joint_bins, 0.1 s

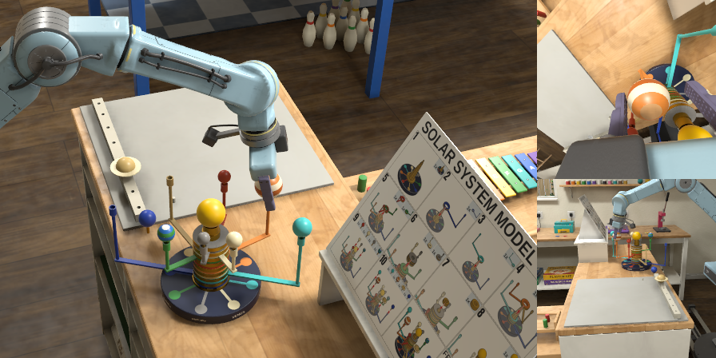R joints 5 43 -8 71 -11 64 -11, 705 -110 197, 20 -4 -98, -34 -94 -3, 72. Torso joints 495. Base. Camera 239 -1226 1236, 29 70 -66, 94 -35 4

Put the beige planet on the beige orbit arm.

127 127 127 126 127 132 128 255 128 128 128 128
